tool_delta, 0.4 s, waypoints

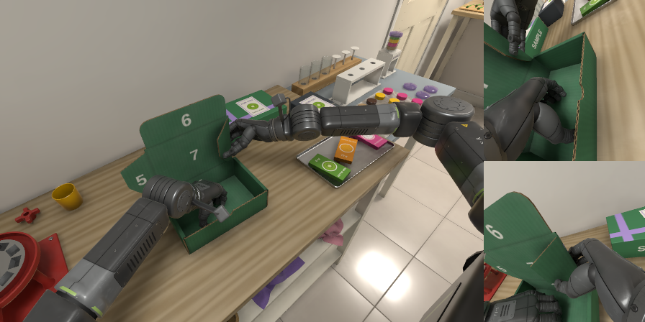R -68 449 507, -77 47 -44, -49 1 87, 28, tips 14 25 124, 21 65 126, 4 71 125, -12 70 122, -28 68 109. L -98 569 384, -1 100 1, -41 0 -91, 69, tips 15 -4 124, 21 -89 125, 4 -86 124, -13 -88 122, -27 -90 109. Base. Camera 585, -3 70 71, 100 4 0

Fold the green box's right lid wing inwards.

R504509510500500500496t502499500i500489500m500500500r500500500l500492500 L501503515497501500498t500498500i501501500m500498500r500500500l500499499 B500500500
